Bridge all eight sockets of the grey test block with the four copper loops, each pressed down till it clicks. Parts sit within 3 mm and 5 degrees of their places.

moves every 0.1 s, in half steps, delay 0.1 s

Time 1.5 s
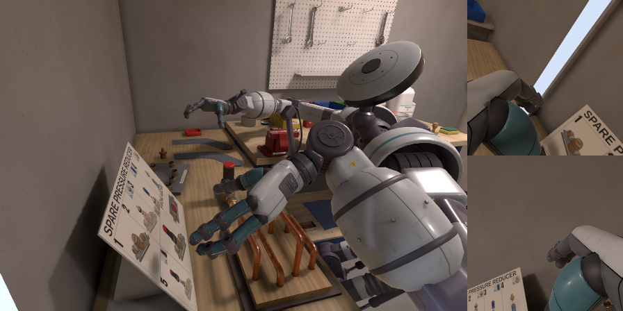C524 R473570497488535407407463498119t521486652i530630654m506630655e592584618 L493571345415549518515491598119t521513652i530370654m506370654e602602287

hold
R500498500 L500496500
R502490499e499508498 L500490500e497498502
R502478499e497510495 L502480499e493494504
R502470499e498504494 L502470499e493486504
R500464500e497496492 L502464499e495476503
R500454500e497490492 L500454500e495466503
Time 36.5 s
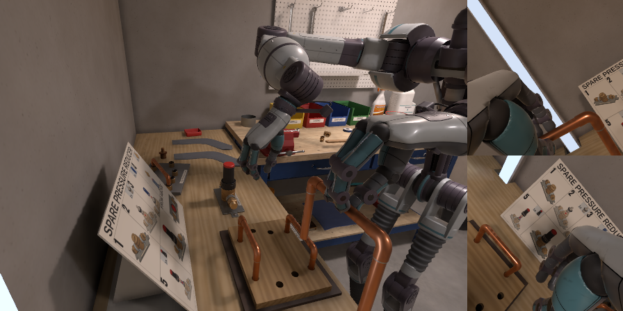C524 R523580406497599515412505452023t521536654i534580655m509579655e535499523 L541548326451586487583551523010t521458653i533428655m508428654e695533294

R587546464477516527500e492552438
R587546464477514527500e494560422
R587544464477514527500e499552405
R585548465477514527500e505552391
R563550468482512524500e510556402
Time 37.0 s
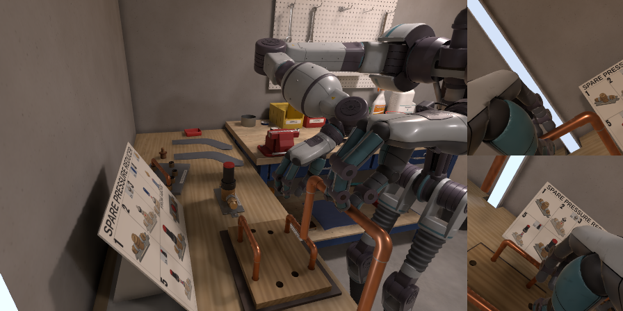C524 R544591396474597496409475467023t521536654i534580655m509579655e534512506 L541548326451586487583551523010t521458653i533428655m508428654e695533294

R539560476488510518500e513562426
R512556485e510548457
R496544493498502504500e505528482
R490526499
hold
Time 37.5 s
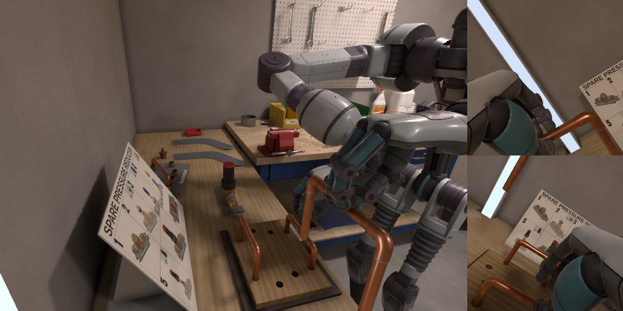C524 R552604389461592489412460477023t521536654i534580655m509579655e536524490 L541548326451586487583551523010t521458653i533428655m508428654e695533294

hold
hold
R496512498
R491520497
R489528498
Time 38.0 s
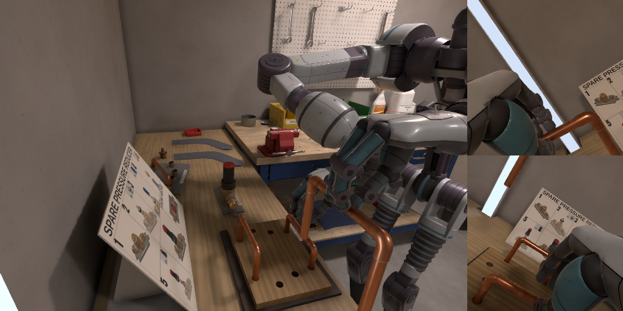C524 R552606389461591489412460476023t521536654i534580655m509579655e536525490 L541548326451586487583551523010t521458653i533428655m508428654e695533294

R489526498
R492526498499500498500e503510501
R493522497
R496512498
R498506501
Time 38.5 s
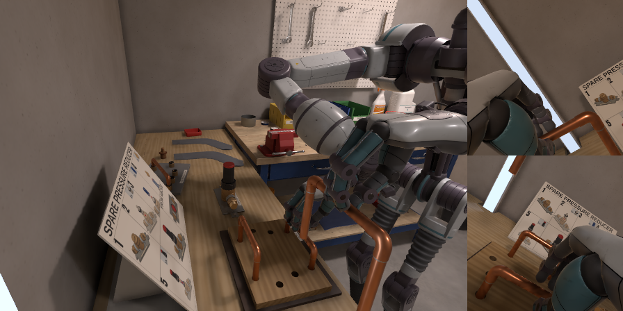C524 R549612389462592489411460477023t521536654i534580655m509579655e537528490 L541548326451586487583551523010t521458653i533428655m508428654e695533294

hold
Rt500503500i500498500m501498500
Rt500507500i500495500m501495500
Rm500495500
Rt500506500i500495500m500495500
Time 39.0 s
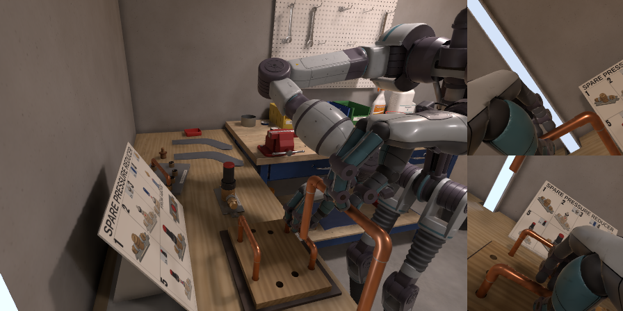C524 R549613389462592489411460477018t521539654i534578655m509577655e537529490 L541548326451586487583551523010t521458653i533428655m508428654e695533294

Rt500501500i500495500m500499500
Rt500503499i499499500m500499499
Rt501511497i499497499m499495498
Rt502519494i498493497m499492496
Rt502523492i498490496m499489495
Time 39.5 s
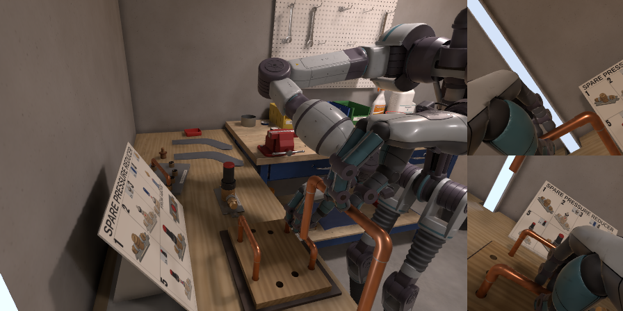C524 R549613389462592489411460477012t521542654i534575655m509575655e537529490 L541548326451586487583551523010t521458653i533428655m508428654e695533294

hold
Ri499490497m499489496
hold
hold
R500484500
R502468499
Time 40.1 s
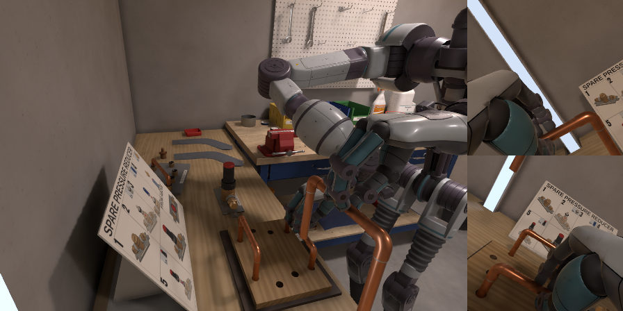C524 R549613389462592489411460477010t521544653i534574655m509574655e537529490 L541548326451586487583551523010t521458653i533428655m508428654e695533294

R502454499e495470503
R506450501e495466503
R504450502e495468503
R503458501
R503478501502500499500
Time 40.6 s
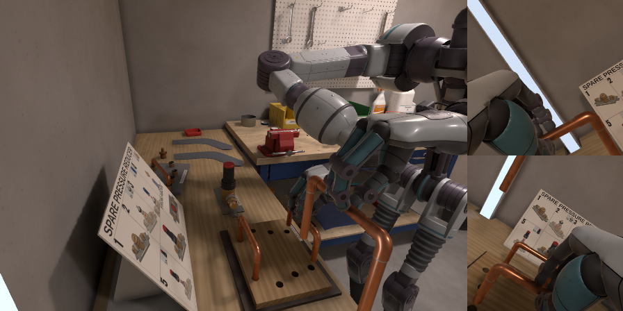C524 R549601389462592488411460477010t521544653i534574655m509574655e536522492 L541548326451586487583551523010t521458653i533428655m508428654e695533294

hold
hold
hold
R498476504
R491454511500502500500
R467440529500508500500e495460539
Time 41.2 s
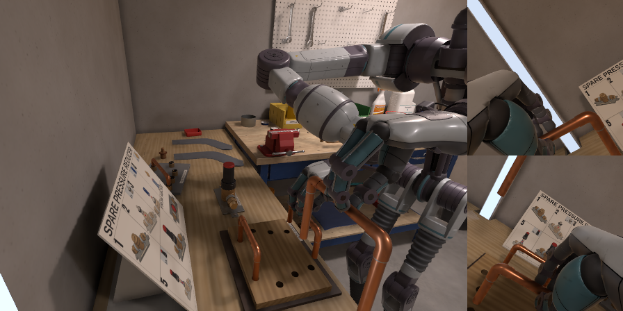C524 R549598389462592489411461476010t521544653i534574655m509574655e535520492 L541548326451586487583551523010t521458653i533428655m508428654e695533294

R441446549500512500500e494456559
R425442557498514501500e495454575
R421446562500516500500e497460579
R421442562500516500500e500460577
R420444560500516500500e504462574
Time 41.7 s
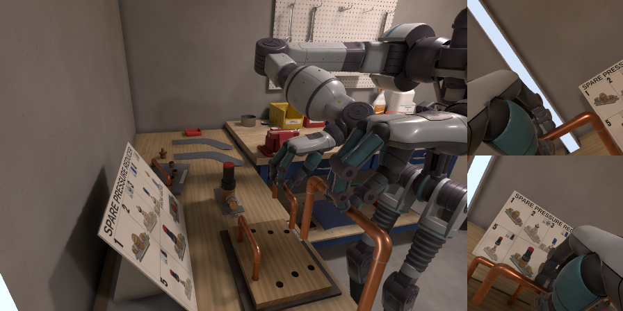C524 R535584401461592493409460486010t521544653i534574655m509574655e534510508 L541548326451586487583551523010t521458653i533428655m508428654e695533294

R421450562501516502500e505468573
R416454565501516502500e510472570
R414466566500518500500e512480569
R410472567500518500500e512484564
R411482569501518502500e513490559 Lt504479493m500507497
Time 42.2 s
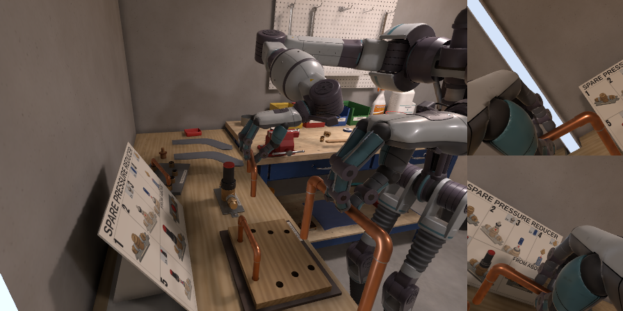C524 R514572417461592499408461499010t521544653i534574655m509574655e536502527 L541548326451586487583551523010t521458653i533428655m508428654e695533294

R411492569501518502500e512496554
R410490567499518503500e513496549
R410498570499518503500e511500545
R411502571501518502500i498489496e510504541
R410502570501516502500e510504534
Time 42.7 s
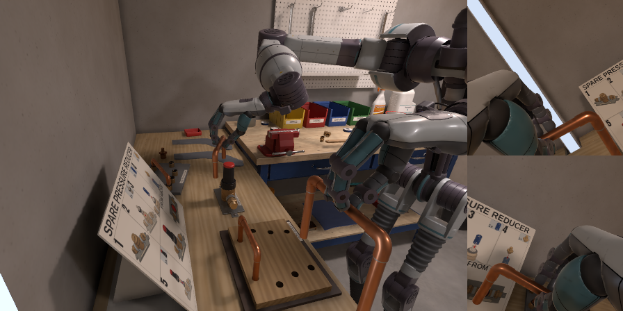C524 R490569435460592505409460513010t521544653i534574655m509574655e539501541 L541548326451586487583551523010t521458653i533428655m509427654e695533294

R411504569499518503500e510504529
R413516568499518503500e507508522
R413526568501518502500e504514517
R413530565501516502500e502516511
R417540563498516501500e501520504
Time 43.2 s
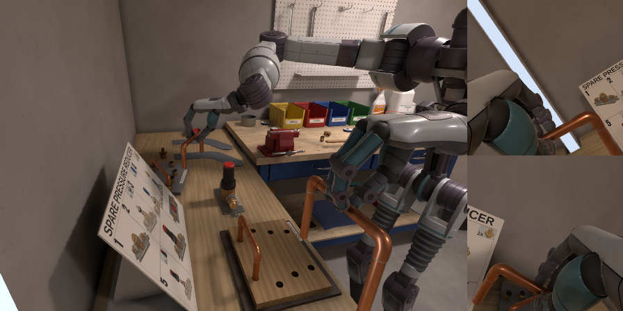C524 R467572453461591512413459527010t521544653i534574655m509574655e541503547 L541548326451586487583551523010t521458653i533428655m509427654e695533294

R418548561498516501500e499524498
R421552562499516503500e497526492
R423554561501514502500e494528487
R423554558501514502500e493530483
R427556553499514503500e493532478
